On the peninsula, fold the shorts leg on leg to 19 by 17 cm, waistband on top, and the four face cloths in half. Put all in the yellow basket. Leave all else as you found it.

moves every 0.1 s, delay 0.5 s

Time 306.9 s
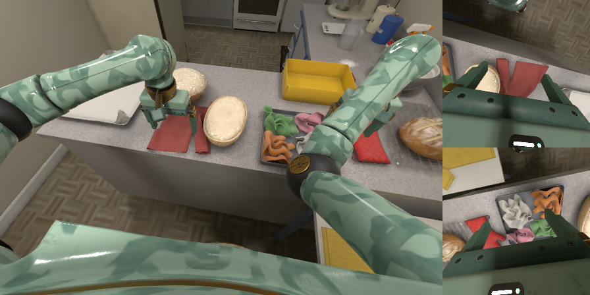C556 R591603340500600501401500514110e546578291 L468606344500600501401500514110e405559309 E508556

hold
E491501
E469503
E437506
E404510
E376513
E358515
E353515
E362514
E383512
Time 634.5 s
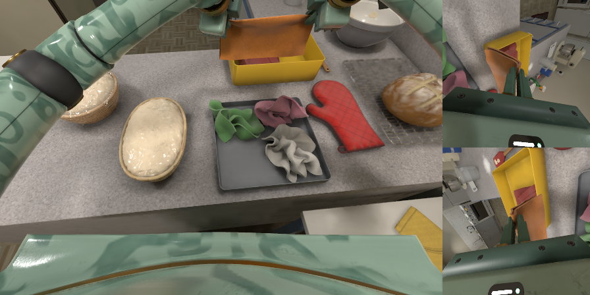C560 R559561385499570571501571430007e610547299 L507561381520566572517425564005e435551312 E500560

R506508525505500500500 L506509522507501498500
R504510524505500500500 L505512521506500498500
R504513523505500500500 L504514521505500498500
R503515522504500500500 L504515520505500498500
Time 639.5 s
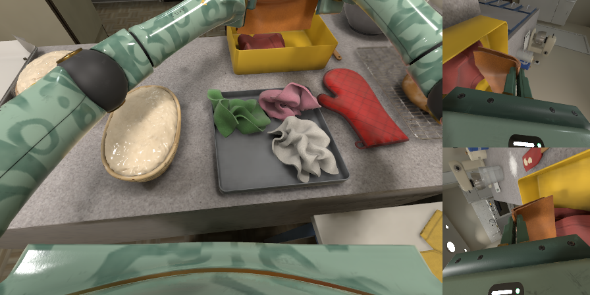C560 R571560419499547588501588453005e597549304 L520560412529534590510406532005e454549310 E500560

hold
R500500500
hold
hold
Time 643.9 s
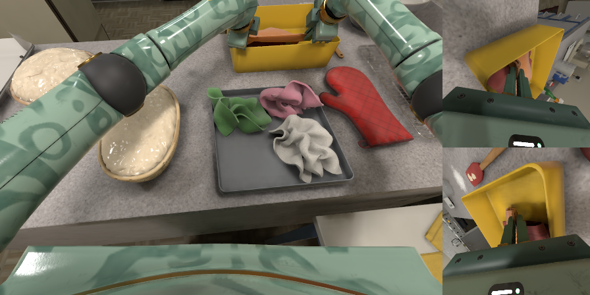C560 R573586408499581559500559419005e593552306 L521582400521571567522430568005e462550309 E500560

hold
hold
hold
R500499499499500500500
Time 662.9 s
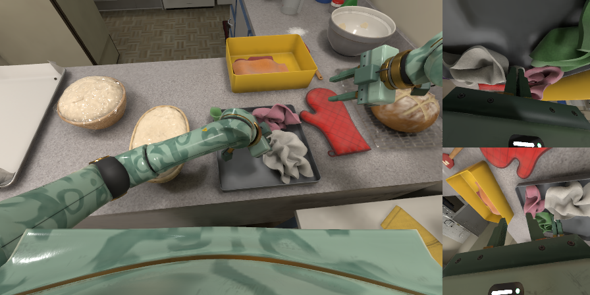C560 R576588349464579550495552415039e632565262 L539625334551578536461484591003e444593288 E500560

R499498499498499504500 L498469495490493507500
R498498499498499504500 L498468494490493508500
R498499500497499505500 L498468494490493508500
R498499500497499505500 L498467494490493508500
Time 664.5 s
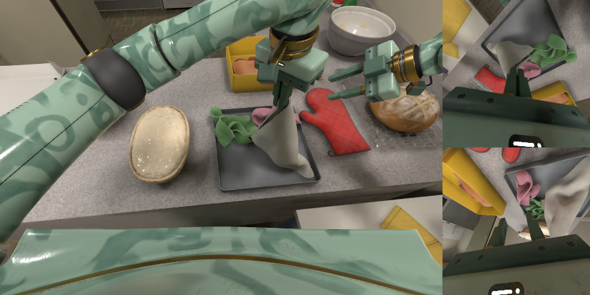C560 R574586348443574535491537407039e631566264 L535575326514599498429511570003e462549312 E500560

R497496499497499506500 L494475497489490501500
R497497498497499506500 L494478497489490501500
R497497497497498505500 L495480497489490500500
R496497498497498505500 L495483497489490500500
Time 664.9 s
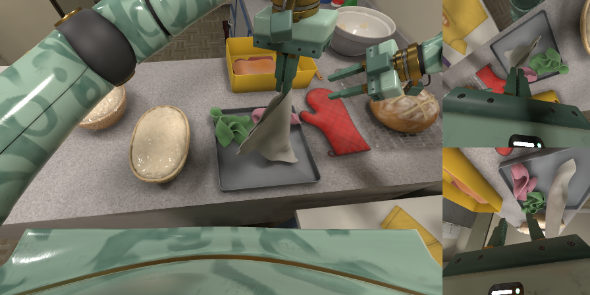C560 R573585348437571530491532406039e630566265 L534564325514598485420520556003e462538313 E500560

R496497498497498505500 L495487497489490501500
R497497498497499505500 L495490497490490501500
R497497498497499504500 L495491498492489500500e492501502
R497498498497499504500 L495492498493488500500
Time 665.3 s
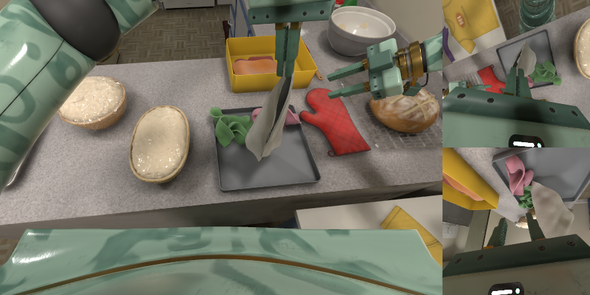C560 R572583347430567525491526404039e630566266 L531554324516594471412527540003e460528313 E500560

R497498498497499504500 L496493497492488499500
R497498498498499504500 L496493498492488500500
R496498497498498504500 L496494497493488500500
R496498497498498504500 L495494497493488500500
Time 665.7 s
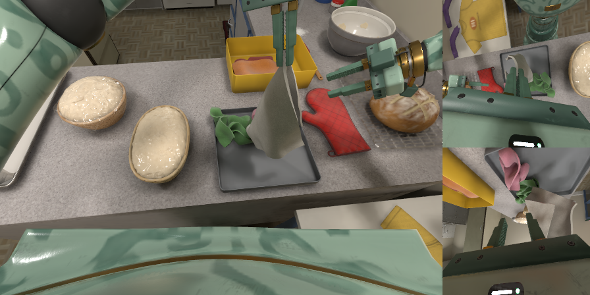C560 R570582346425563521491521403039e629566267 L529549323521589460408531522003e457524313 E500560

R496498497497499504500 L495494497493489499500
R496498497497499504500 L495494498493489500500
R497498497498499504500 L496494498493488500500
R497498497498499504500 L496495497492488500500
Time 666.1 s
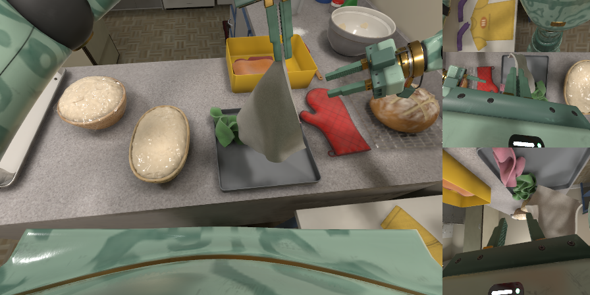C560 R569581346421559517492517402039e629567268 L528546322529585455406533501003e453525314 E500560

R497498497498499503500 L495495497492488499500
R496498498497498503500 L495495498493488500500
R496497498497499504500 L496495498493488500500e486507500
R497498497498499504500 L497496498493488500500
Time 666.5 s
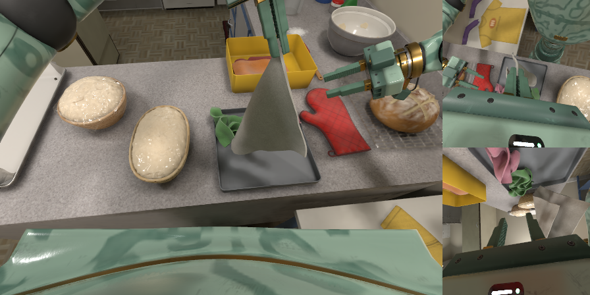C560 R568581345418555513493513401039e628567268 L526544321537580453407532482003e447526315 E500560

R497498496498499504500 L497496498493488500500
R497498497498499504500 L496495498493489499500
R497498498497499504500 L496496499492489499500
R497498498497498504500 L497496499492488500500
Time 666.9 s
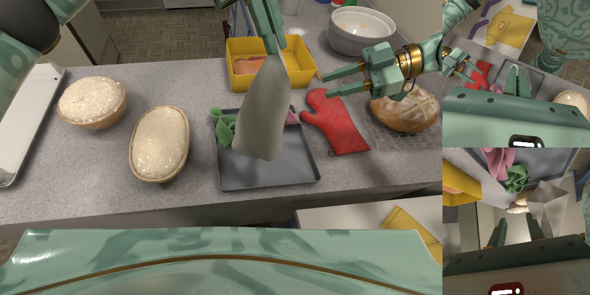C560 R566580344415551509494509401039e627568269 L524542320546575452412530462003e440527315 E500560

R497498498498498504500 L497497499493488500500
R497498497498499504500 L497497499493488500500
R498499497498499504500 L498496499493489499500
L499497499496493500500
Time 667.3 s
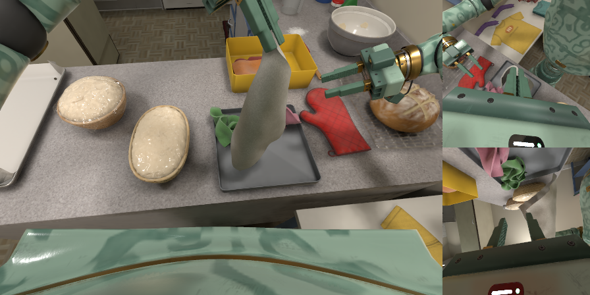C560 R565579343412546507495505400039e627569269 L523540320555569453421526445003e434529315 E500560

hold
R500499500
hold
hold
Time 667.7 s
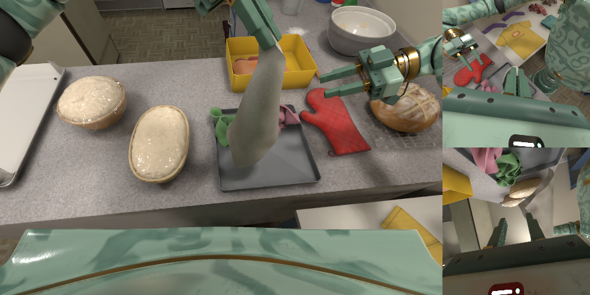C560 R564578342409541503497501400039e626570270 L522539319563564456432519429003e428531314 E500560

hold
hold
hold
hold
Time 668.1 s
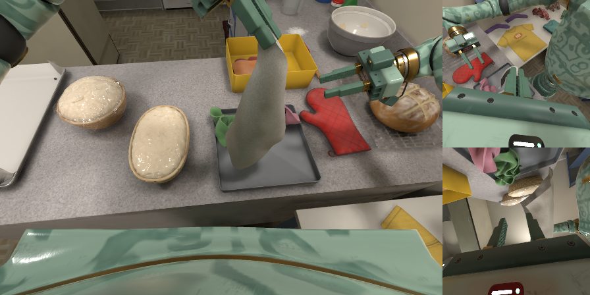C560 R564578342408540503497501400039e626570270 L522538319565564458435517426003e426531313 E500560

hold
hold
hold
hold
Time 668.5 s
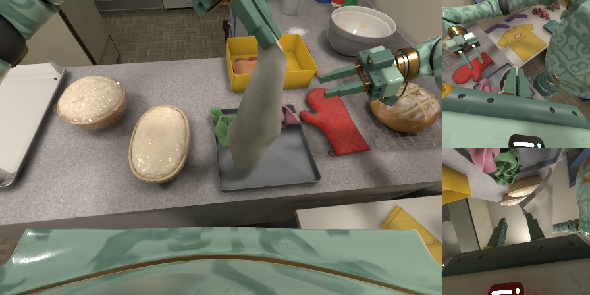C560 R564578342408540503497501400039e626570270 L522538319565564458435517426003e426531313 E500560

hold
hold
hold
hold
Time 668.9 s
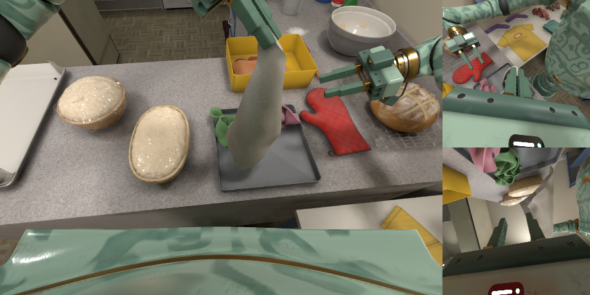C560 R564578342408540503497501400039e626570270 L522538319565564458435517426003e426531313 E500560

hold
hold
hold
hold
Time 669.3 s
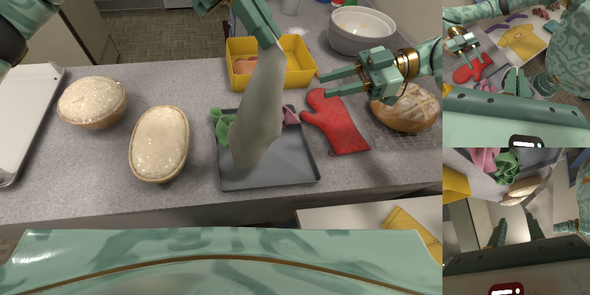C560 R564578342408540503497501400039e626570270 L522538319565564458435517426003e426531313 E500560

hold
hold
hold
hold
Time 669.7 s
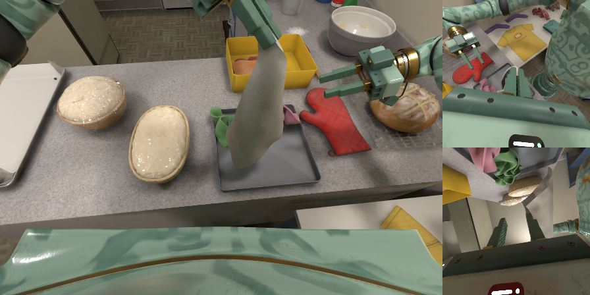C560 R564578342408540503497501400039e626570270 L522538319565564458435517426003e426531313 E500560

hold
hold
hold
hold
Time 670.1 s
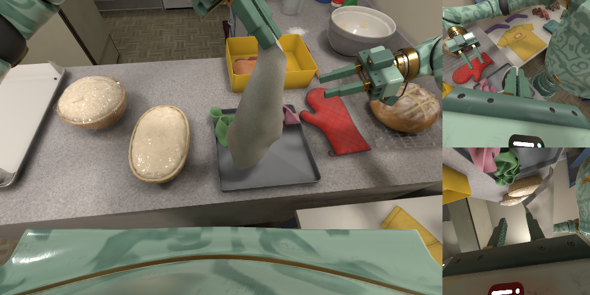C560 R564578342408540503497501400039e626570270 L522538319565564458435517426003e426531313 E500560

hold
hold
L500500500505503495500
L501500500510507491500
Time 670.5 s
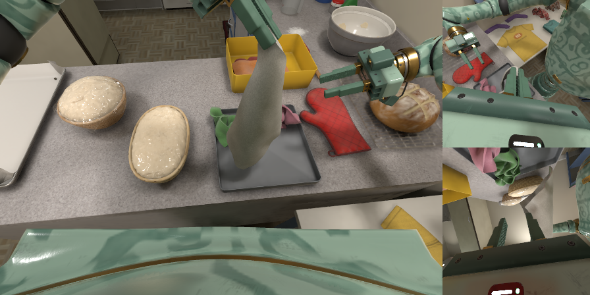C560 R564578342408540503497501400039e626570270 L522538319565564458435517426003e426531313 E500560

L501500499512508489500
L502499499512508489500
L502500499513509489500
L503500499513509489500
L502499499512509489500
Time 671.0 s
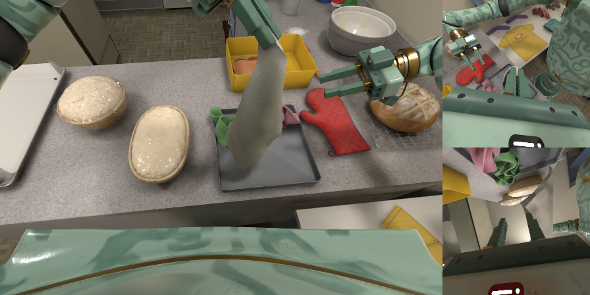C560 R564578342408540503497501400039e626570270 L522538319566563459433524429003e426532313 E500560

L502499499512509489500
L502500499513508489500
L502500499512508489500e504518498
L501499499512509489500
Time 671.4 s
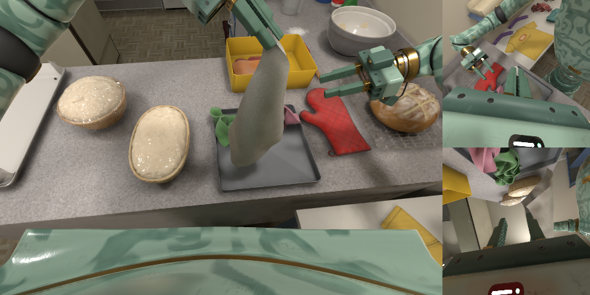C560 R564578342408540503497501400039e626570270 L523538319570559461431546445003e425538313 E500560

L502499499512508490500
L501499499507505494500
L500500499
hold
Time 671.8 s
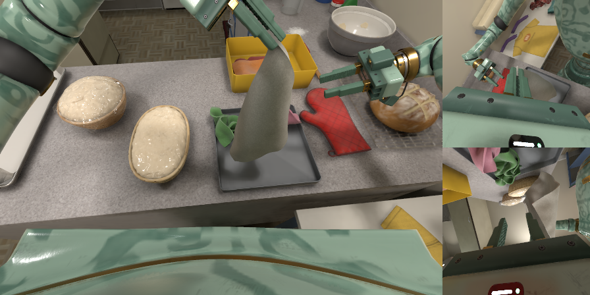C560 R564578342408540503497501400039e626570270 L524538319575555463434566464003e426544313 E500560

hold
hold
L500499499501500500500
hold
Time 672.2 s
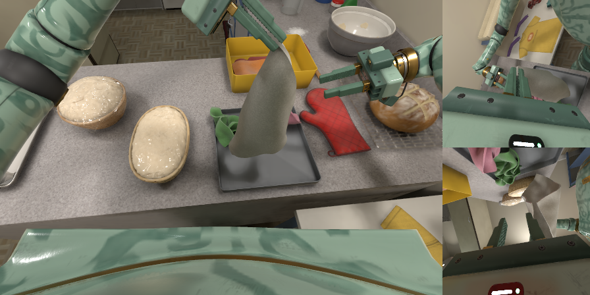C560 R564579342408540503497501400039e626570270 L524538319577551462439576479003e428550312 E500560

hold
hold
hold
hold
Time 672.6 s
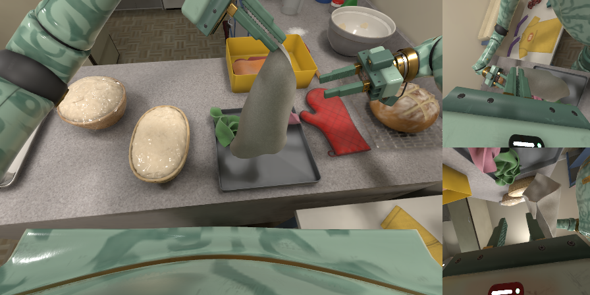C560 R564579342408540503497501400039e626570270 L524539319577551462439576479003e428550312 E500560

R494502493500502500500
R488504488500504501496
R486504485500505501500
R487504485500505501496
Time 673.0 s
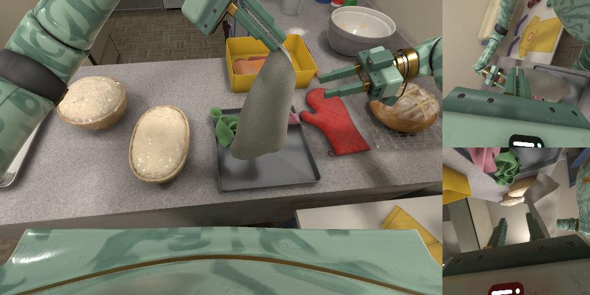C560 R564579342408540503497501400039e626570270 L524538319577552462439576480003e428550312 E500560

R487505485500504502500
R487505485500504502500
R487505485500505501500
R488504486500504501500
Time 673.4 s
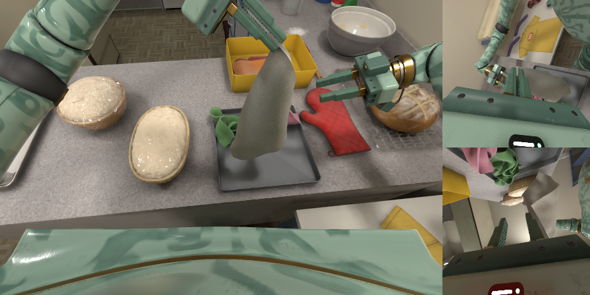C560 R561580339408540506494500400035e627571267 L524538319577552462439576480003e428550312 E500560

R492502491500502501500
R497501497501501500497
R499500500500500500497
hold
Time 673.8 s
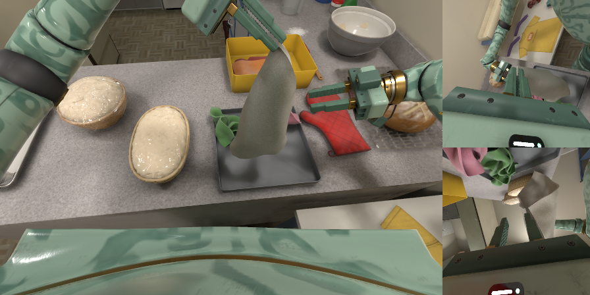C560 R555582333408538512487500401034e629573259 L524538319577552462439576480003e428550312 E500560

hold
hold
hold
hold
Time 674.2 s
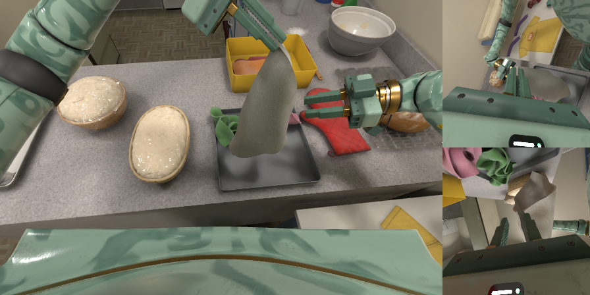C560 R552583330409537516483501401031e629574254 L524538319577552462439576480003e428550312 E500560

hold
hold
hold
hold
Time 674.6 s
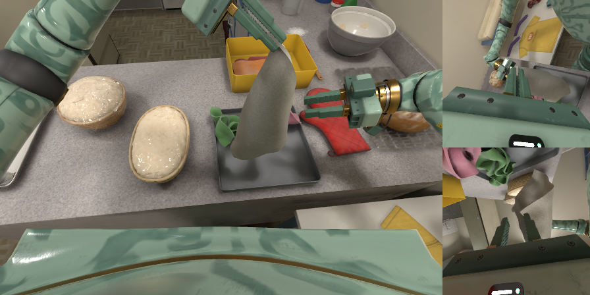C560 R552583330408537515484500401031e629574255 L524538319577552462439576480003e428550312 E500560

hold
hold
hold
hold
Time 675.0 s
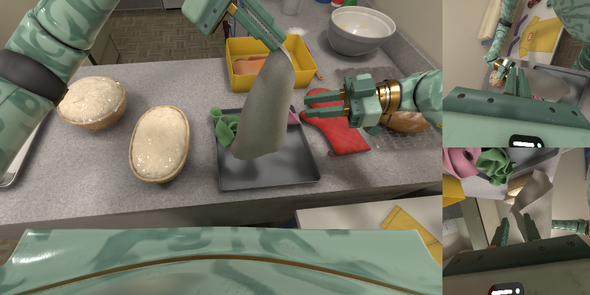C560 R552583330408537515484500401031e629574255 L524538319577552462439576480003e428550312 E500560

hold
hold
hold
hold
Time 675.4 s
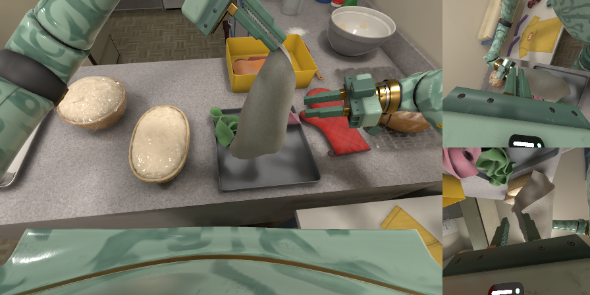C560 R552583330408537515484500401031e629574255 L524538319577552462439576480003e428550312 E500560

hold
hold
hold
hold
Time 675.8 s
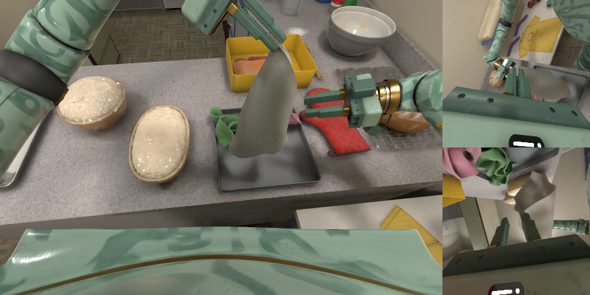C560 R552583330408537515484500401031e629574255 L524538319577552462439576480003e428550312 E500560

hold
hold
hold
hold
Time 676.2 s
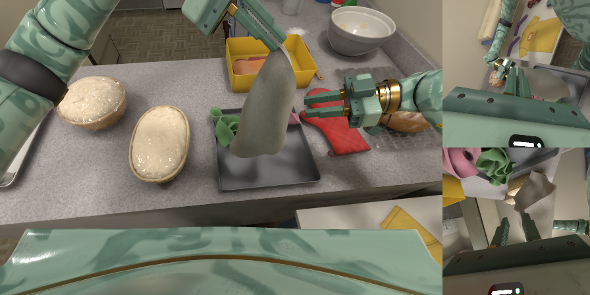C560 R552583330408537515484500401031e629574255 L524538319577552462439576480003e428550312 E500560

hold
hold
hold
hold
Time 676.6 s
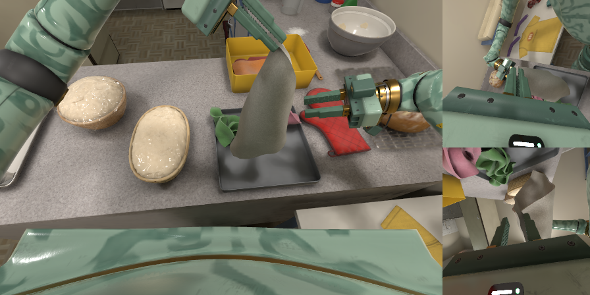C560 R552583330408537515484500401031e629574255 L524538319577552462439576480003e428550312 E500560

hold
hold
R495500503500501500500
R490499507500502500496
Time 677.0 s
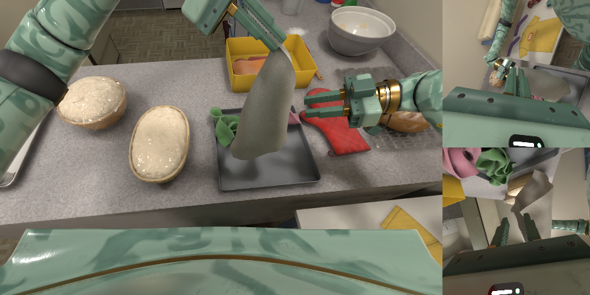C560 R552583330408537515484500401031e629574255 L524538319577552462439576480003e428550312 E500560

R487499509
R487499509501502500495
R487499509
R488499508500502500500
R493499505
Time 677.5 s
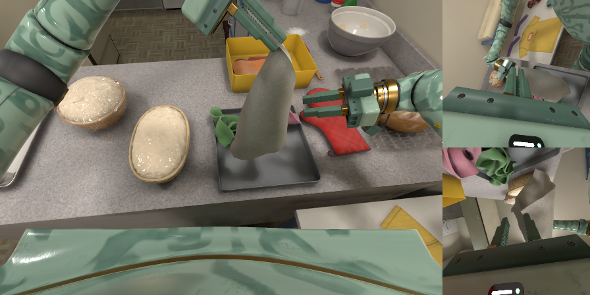C560 R551583331408537516483500401031e629574255 L524538319577552462439576480003e428550312 E500560

hold
R500499499
hold
hold
